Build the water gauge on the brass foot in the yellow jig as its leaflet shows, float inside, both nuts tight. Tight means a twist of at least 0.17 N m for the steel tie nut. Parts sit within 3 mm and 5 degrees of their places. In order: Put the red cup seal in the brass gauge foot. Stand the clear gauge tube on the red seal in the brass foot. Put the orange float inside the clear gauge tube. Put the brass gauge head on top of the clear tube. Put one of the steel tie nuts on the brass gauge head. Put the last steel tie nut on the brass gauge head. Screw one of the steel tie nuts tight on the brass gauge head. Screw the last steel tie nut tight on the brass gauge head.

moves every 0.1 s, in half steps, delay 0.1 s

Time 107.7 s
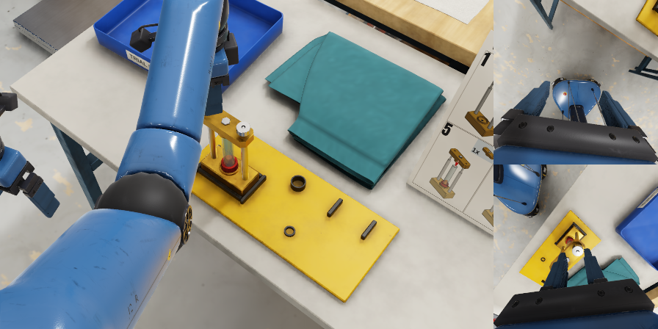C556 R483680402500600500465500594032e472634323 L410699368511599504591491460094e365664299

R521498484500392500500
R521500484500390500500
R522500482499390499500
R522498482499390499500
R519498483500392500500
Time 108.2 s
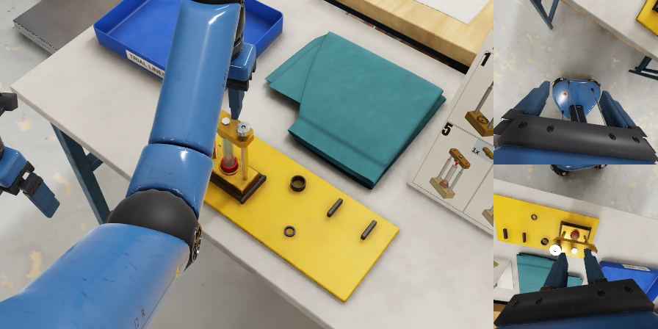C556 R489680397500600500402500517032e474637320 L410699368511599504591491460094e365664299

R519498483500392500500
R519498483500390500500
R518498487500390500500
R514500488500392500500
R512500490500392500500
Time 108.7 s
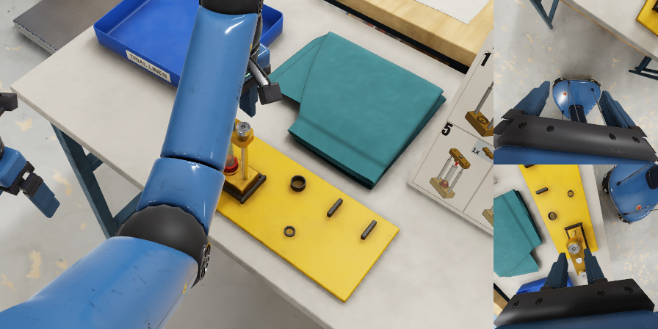C556 R494680393500600500435500424032e477640317 L410699368511599504591491460094e365664299

R508504494500390500500
R504510496500390500500
R500514497500392500500
R500518500501392499500
R500518500501390499500
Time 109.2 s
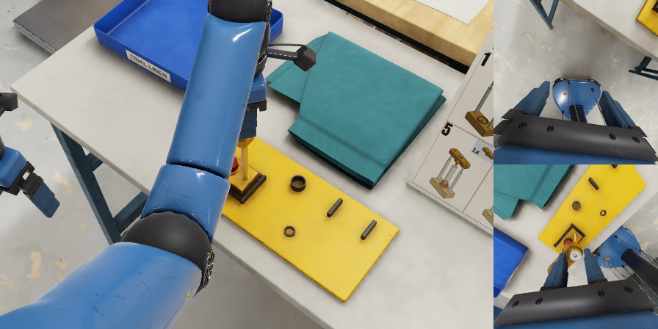C556 R496682391499600500532500405032e477641316 L410699368511599504591491460094e365664299

R500518500500398500500
R500510500500438500500
R500502500500480500500
hold
R499500499500500500500
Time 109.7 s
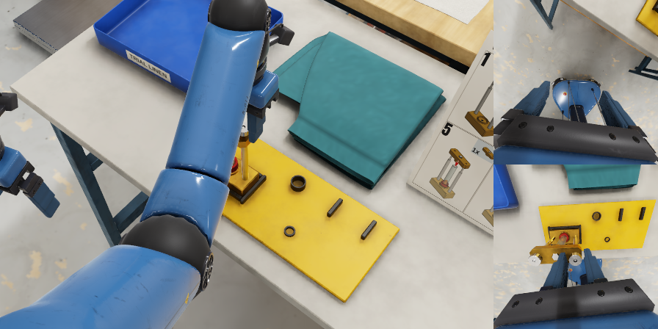C556 R496685392500600500585500448032e477641315 L410699368511599504591491460094e365664299

hold
hold
R499498499500500500477
R499496499
hold
hold
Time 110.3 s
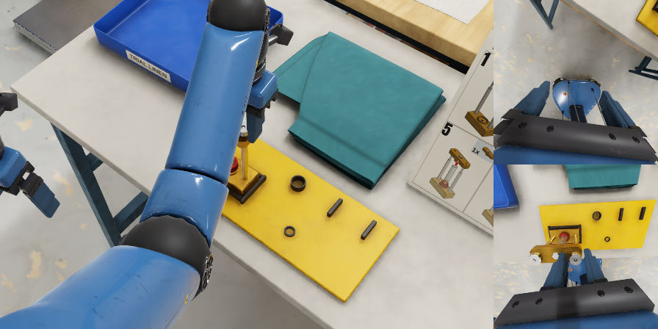C556 R496685391500600500586500448032e477641315 L410699368511599504591491460094e365664299

hold
hold
hold
hold
R500500500500546500500
R500502500500592500500
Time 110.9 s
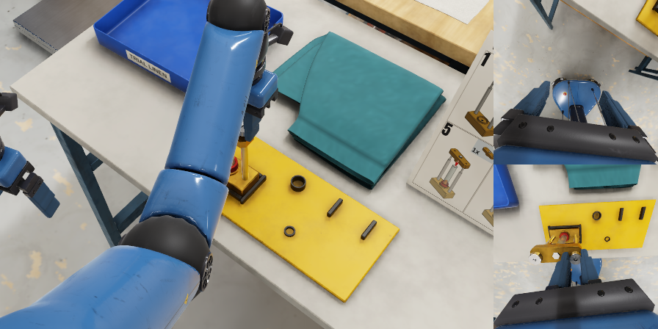C556 R496685391500600500583500444021e477641315 L410699368511599504591491460094e365664299

R500502500500608500500
R500502500500608500500
R500502500500608500500
R500502500500608500500
R500502500500608500500
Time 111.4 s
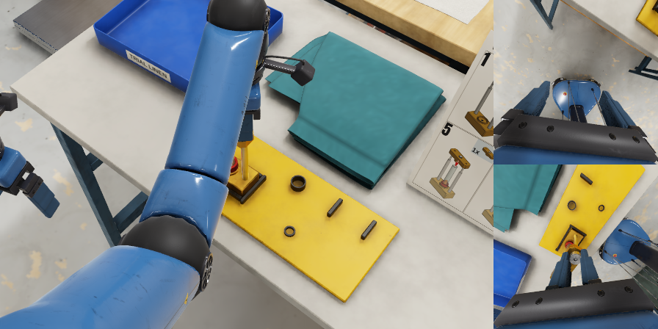C556 R496685391500600500496500400021e477641315 L410699368511599504591491460094e365664299

R501502499500608500500
R500502497500610500500
R500502497500610500500
R500502497500608500500
R500502497500608500500
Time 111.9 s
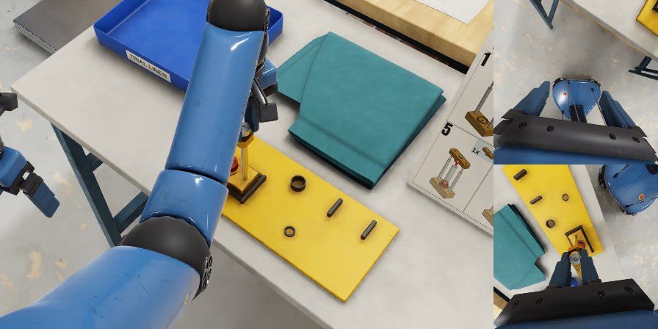C556 R496685392500600501412500452021e477641315 L410699368511599504591491460094e365664299

R500502497499608501500
R500502497499608501500
R499502499499608501500
R499502499500610500500
R499502499500608500500
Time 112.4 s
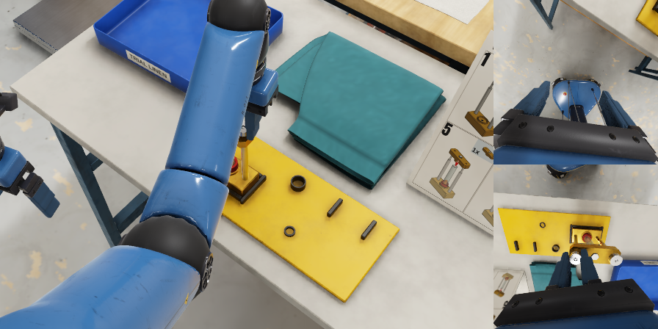C556 R496685392500600500414500551021e477641315 L410699368511599504591491460094e365664299

R499502499499608501500
R499502499499610501500
R499502499500608500500
R499502499500608500500
R499502499500608500500
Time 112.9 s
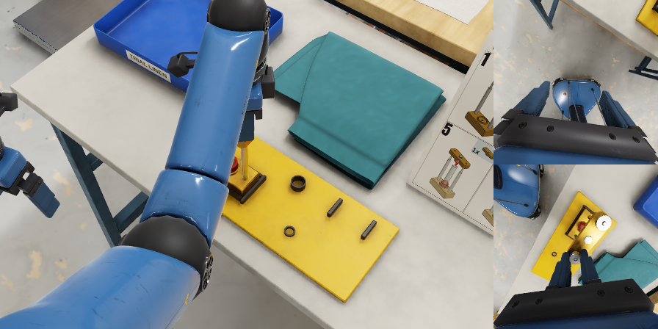C556 R496685391500600500499500600021e477641315 L410699368511599504591491460094e365664299

R499502499500608500500
R499502499500608500500
R499502499500610500500
R497502500500602500515
R497502500500564500509
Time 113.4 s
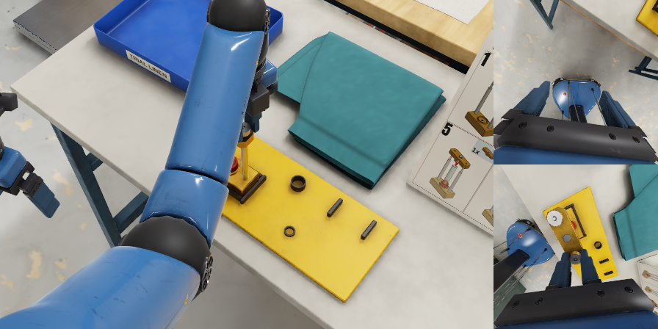C556 R496685391500600500585500552021e477641315 L410699368511599504591491460094e365664299

R497502500500526500500
hold
hold
R500500500
hold
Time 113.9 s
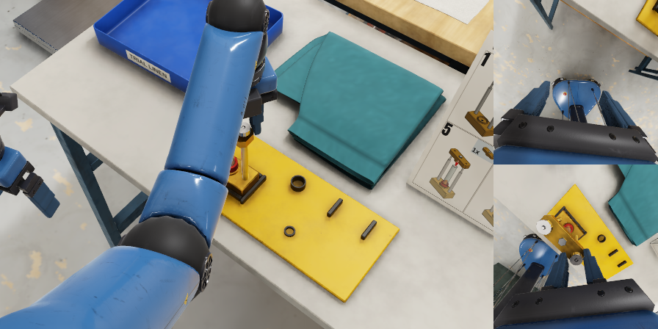C556 R496685391500600500594500534030e477641315 L410699368511599504591491460094e365664299

hold
hold
R500498500500454500500
R500498500500408500500
R500498500500394500500
R500500500500392500500
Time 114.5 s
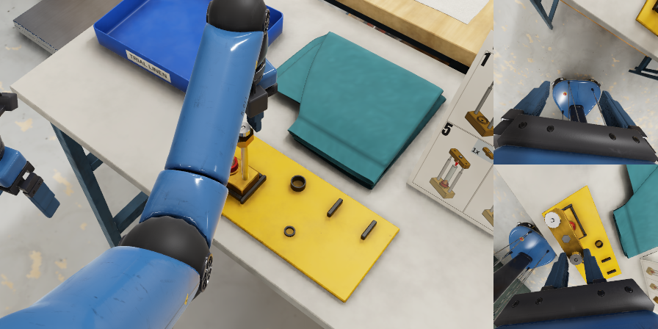C556 R496685391500600500577500564030e477641315 L410699368511599504591491460094e365664299

R500500500500390500500
R500500500500392500500
R500500500500392500500
R499500499500392500500
R500498497499392501500
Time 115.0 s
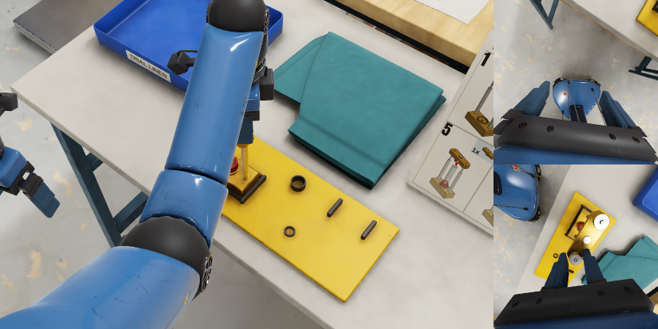C556 R496685391500600500475500597030e477642315 L410699368511599504591491460094e365664299

R500498500499392501500
R500498500500392500500
R500500500500390500500
R500500500500392500500
R500500500500392500500
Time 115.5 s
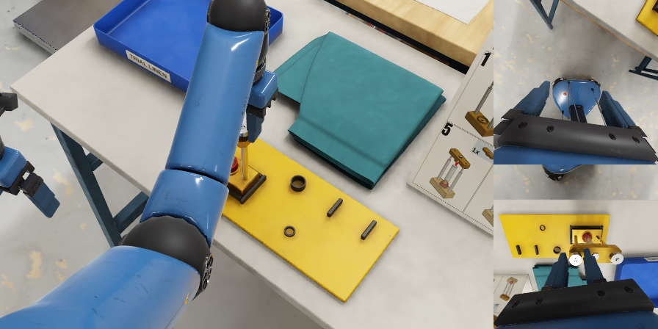C556 R496685391500600500407500538030e477641315 L410699368511599504591491460094e365664299

R500498500500392500500
R500498500500390500500
R500498500500392500500
R501500499500392500500
R501500499500392500500
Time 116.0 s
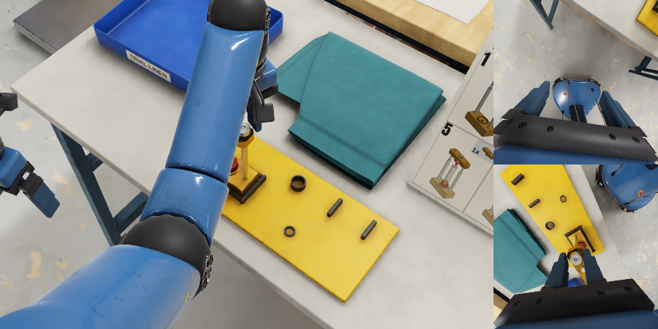C556 R496685391500600500420500440030e477641315 L410699368511599504591491460094e365664299

R500500500500392500500
R499498499500392500500
R499498499500392500500
R500500500500392500500
R500500500500392500500
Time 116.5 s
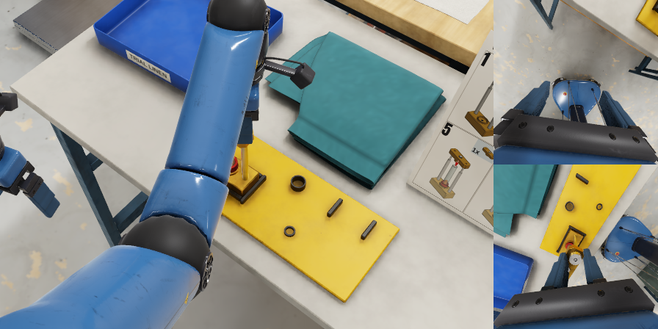C556 R496685391500600500510500401030e477641315 L410699368511599504591491460094e365664299

R500500500501390501500
R500500500501398501479
R501498499500436500500
R500498500500474500500
hold
